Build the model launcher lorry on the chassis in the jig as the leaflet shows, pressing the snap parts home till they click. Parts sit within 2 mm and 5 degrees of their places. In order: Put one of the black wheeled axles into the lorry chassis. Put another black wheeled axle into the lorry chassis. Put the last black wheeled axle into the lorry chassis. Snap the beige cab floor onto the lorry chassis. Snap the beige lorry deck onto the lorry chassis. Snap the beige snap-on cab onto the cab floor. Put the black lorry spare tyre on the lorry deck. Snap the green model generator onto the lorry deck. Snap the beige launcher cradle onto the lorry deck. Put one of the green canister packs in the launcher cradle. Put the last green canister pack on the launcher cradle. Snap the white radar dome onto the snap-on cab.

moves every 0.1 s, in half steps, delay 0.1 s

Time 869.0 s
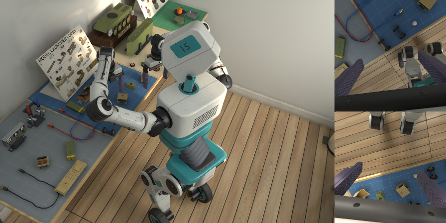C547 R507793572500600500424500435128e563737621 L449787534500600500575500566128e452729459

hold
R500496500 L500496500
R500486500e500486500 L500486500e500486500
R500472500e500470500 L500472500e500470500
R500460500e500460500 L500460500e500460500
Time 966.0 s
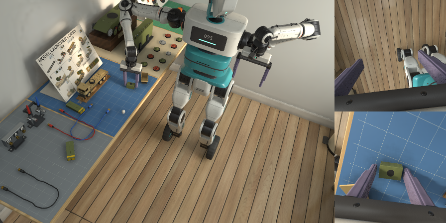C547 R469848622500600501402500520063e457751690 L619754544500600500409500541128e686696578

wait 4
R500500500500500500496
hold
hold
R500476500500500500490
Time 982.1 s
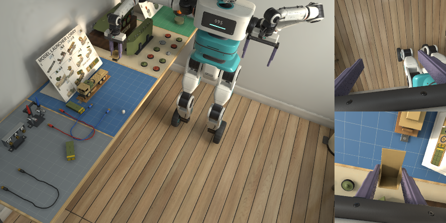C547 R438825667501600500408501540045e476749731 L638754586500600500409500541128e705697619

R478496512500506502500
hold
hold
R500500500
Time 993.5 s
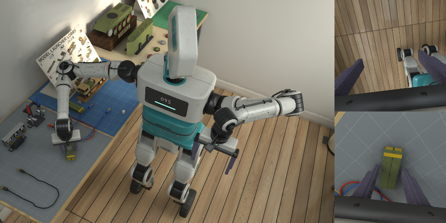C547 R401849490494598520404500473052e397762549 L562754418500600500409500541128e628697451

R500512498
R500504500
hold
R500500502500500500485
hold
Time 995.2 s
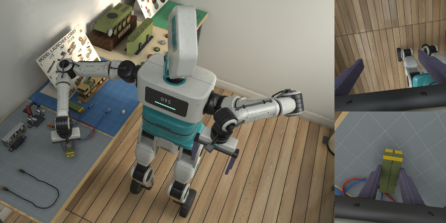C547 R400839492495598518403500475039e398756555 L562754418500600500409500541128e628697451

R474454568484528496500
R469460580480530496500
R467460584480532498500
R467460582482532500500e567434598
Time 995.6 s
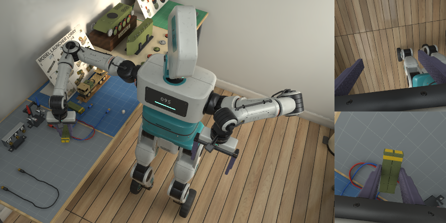C547 R394828507499600506400499496039e407739578 L562754418500600500409500541128e628697451

R465460582482532500500
R463462584480532502500
R461462584482532504500
R463460582482532504500
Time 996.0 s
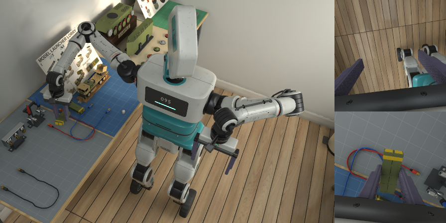C547 R385818528497599489403499524039e425728596 L562754418500600500409500541128e629696451

R465462580484530504500
R470468564486524506500
R478478544490518506500
R488490524
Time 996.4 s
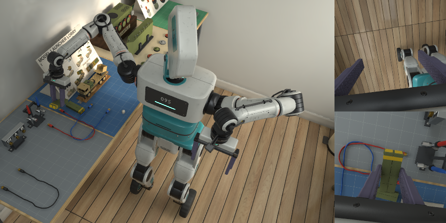C547 R378811542490597479409500542039e439726605 L562754418500600500409500541128e629696451

R496498508500502500500
hold
R500500498
B499500500
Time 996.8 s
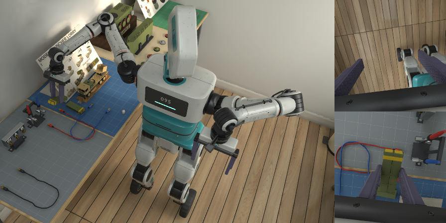C547 R378811543490597479410500543039e439726605 L562754418500600500409500541128e629696451

B495500500
B487500500
B477500500
B467500501
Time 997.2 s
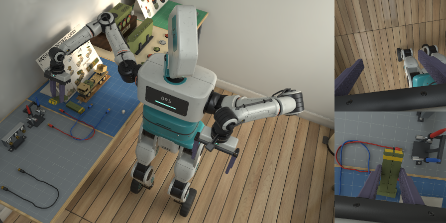C547 R380811548490597480410500543039e441726610 L564754423500600500409500541128e631696456

B459500501
B452500501
B446500501
B441500501
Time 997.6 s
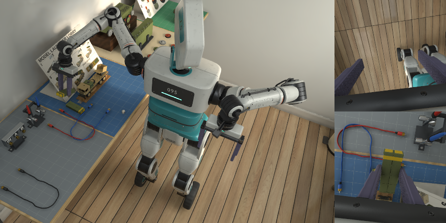C547 R387811564490597480409500542039e450726629 L572754439500600500409500541128e640696476

B437500501
B434500501
B433500501
B433500501
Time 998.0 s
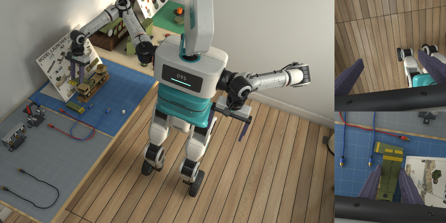C547 R399811589490597479409500542039e462726655 L584754466500600500409500541128e652696503

B435500501
B438500501
B443500501
B448500501
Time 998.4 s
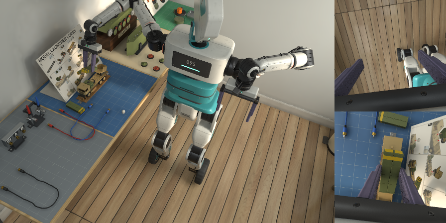C547 R411811615490597479409500542039e473726680 L596754492500600500409500540128e664696528

B455500501
B462499501
B470499501
B479500501
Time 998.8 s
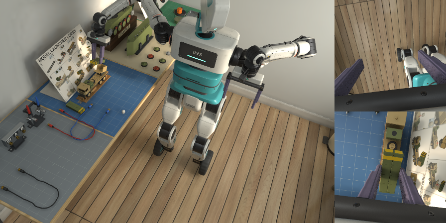C547 R419811634490597479409500542039e480726696 L605754511500600500408500540128e671697545

B489501500
hold
hold
hold
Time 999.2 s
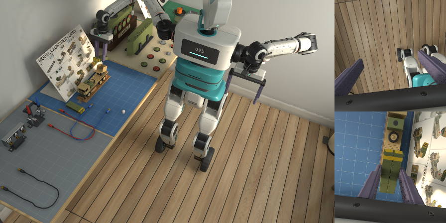C547 R420811636490597479409500542039e481726698 L606754513500600500408500540128e672697547

R500500502
hold
hold
hold
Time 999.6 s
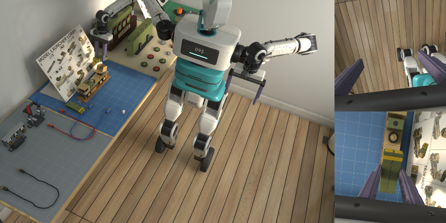C547 R420811636490597479409500541039e481726698 L606754513500600500408500540128e672696547

R498516494
R496534488
R494542486
R492542486
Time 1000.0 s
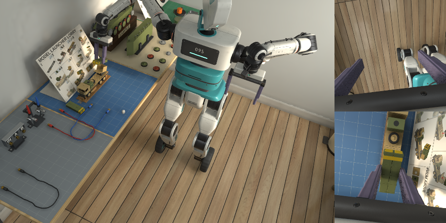C547 R419817634490597479409500541039e477727697 L606754513500600500408500540128e672696547

R494534488
R496524492
R498518492
R498518492
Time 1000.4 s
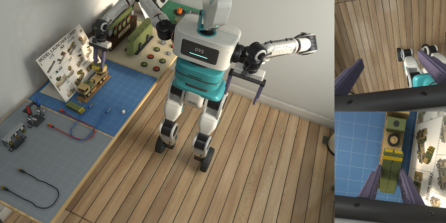C547 R418823631490597479409500541039e474728695 L606754513500600500408500540128e672696547

R496516494
R496516494
R496516492
R498514494
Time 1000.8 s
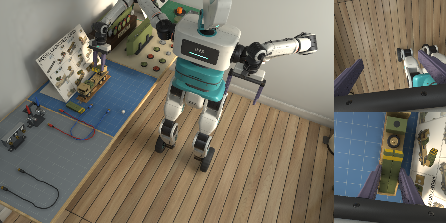C547 R418827630490597479409500541039e471729693 L606754513500600500408500540128e672696547

R500508498
hold
hold
R500502500500500500510
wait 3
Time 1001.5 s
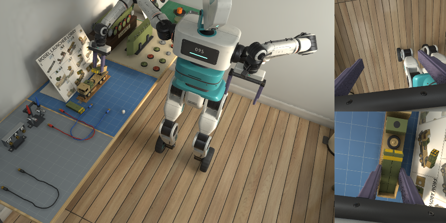C547 R417828630490597479409500542039e470729693 L606754513500600500408500540128e672696547

hold
hold
R500496500
R502478504e512504510
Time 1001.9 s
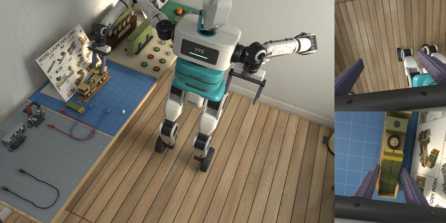C547 R418828630490597479409500542049e471729693 L606754513500600500408500540128e672696547

R504458508500500500504e522496514
R502448502502494500500e514494508
R496448486504486498500e494496494
R484458460508472496500e460506472
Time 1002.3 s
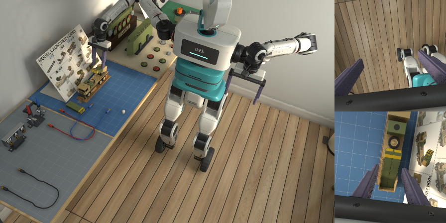C547 R418817629491598480407499537053e473728694 L606754513500600500408500540128e672696547

R478474436512458496500
R473488422514450496500
R469500418516446498500
R467510416518444502500
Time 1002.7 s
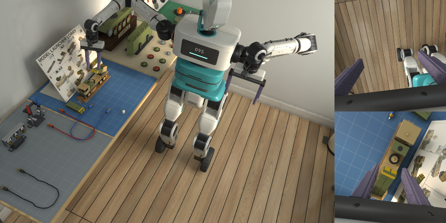C547 R412813613500599489400500501053e456735680 L606754513500600500408500540128e672697547

R465518414518444504500
R463520414516444504500
R463520416516444506500
R463520416514444510500
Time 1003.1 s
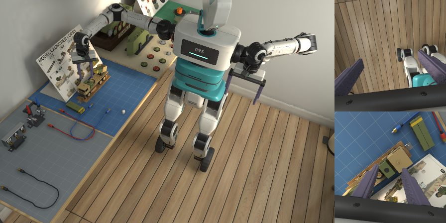C547 R403818592499600504412501453053e442748658 L606754513500600500408500540128e672697547

R461522414512444512500e475544398
R461530414512446512500
R461540418512448514500
R466556430508456514500
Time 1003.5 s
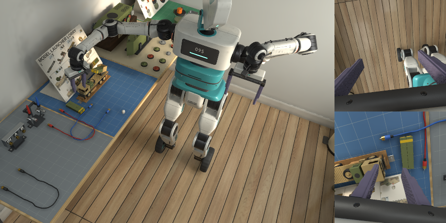C547 R396826574489599511437501422053e439758635 L606754513500600500408500540128e672696547

R472566446504466512500
R480562466502476508500
R488548480502486506500
R494526490500494504500
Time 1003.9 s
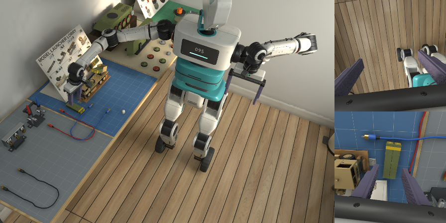C547 R392838567483598511450501413053e440763625 L606754513500600500408500540128e672696547

hold
hold
hold
R500516502
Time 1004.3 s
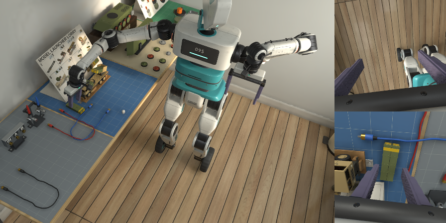C547 R392839567482598510451500413053e440764625 L606754513500600500408500540128e672696547

R502532504
R502542506
R502544504
R502536502
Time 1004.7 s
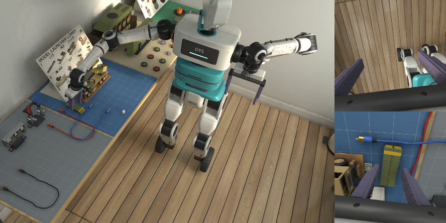C547 R393848568482598510451500413053e441766625 L606754513500600500408500540128e672696547

R500524500
hold
R500502500
R500500500500500500483
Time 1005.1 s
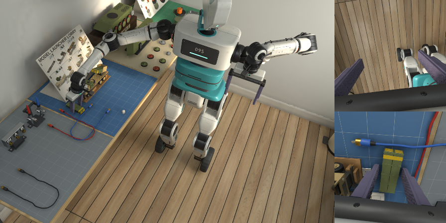C547 R392850568482598511451500413053e441768624 L606754513500600500408500540128e672696547

hold
hold
hold
hold
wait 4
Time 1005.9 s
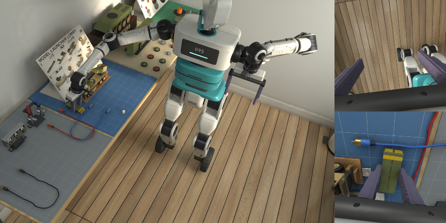C547 R392850568482598510451500413039e441768624 L606754513500600500408500540128e672696547

hold
hold
R500476500
R500450500
R502426508498506500500
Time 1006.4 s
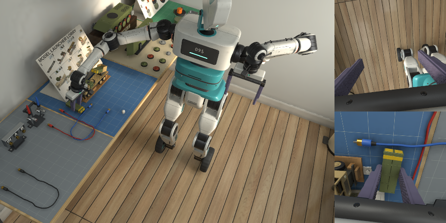C547 R392845568482598510451500413039e440766625 L606754513500600500408500540128e672696547

R508410518498512498500
R514406532498518494500
R522414546496528492500
R528428562494538490500
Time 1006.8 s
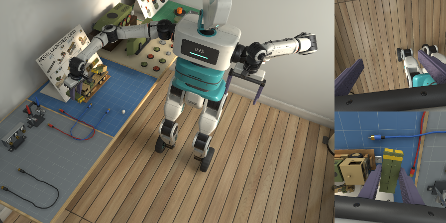C547 R395825574486599510439499421039e439758635 L606754513500600500408500540128e672696547

R533440576492544488500
R537454584490550488500
R539462588488554488500
R539466588486554490500
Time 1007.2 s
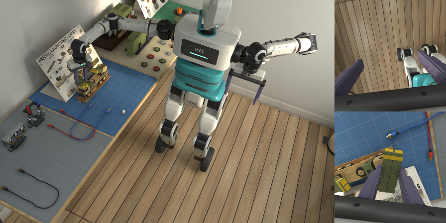C547 R403814592496600505414499449039e441749655 L606754513500600500408500540128e672696547

R539468586486554492500
R539478586484556492500e555446600
R537488588484556494500
R535498586484554496500
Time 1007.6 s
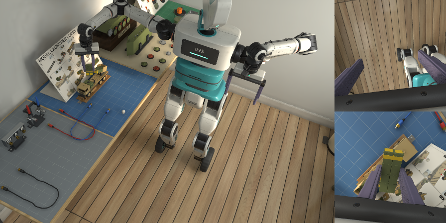C547 R412808614499600492400499494039e454737678 L606754513500600500408500540128e672696547

R535504586484554498500
R533508584484552500500
R529508578486548500500e586482563
R520510560488538500500
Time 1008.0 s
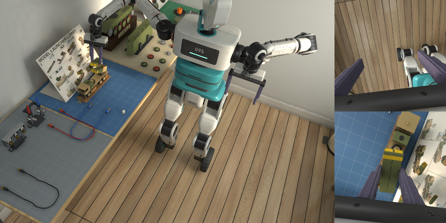C547 R419810631494598481405500532039e473729695 L606754513500600500408500540128e672697547

R514512542492526502500
R506518522498516502500
R502522508500508500500
R500516502
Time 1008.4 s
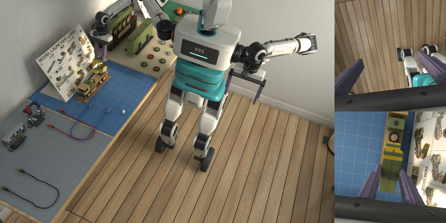C547 R420814636491598480409500542039e480728698 L606754513500600500408500540128e672697547

hold
hold
hold
R496510494
R494522488498500502500
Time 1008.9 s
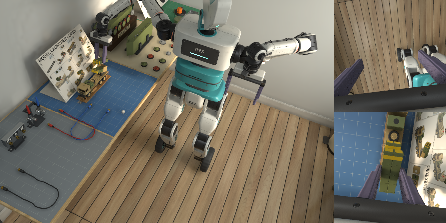C547 R420815635491598480409500542039e479728698 L606754513500600500408500540128e672697547

R494524490
R496518492
R498516492
R496518492
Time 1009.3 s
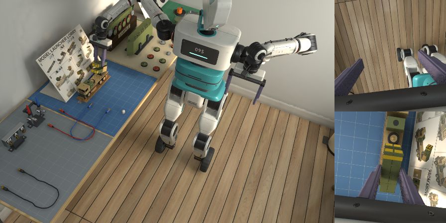C547 R419820633490597479409500542039e476729697 L606754513500600500408500540128e672697547

R496518492
R498516494
R498510496
hold
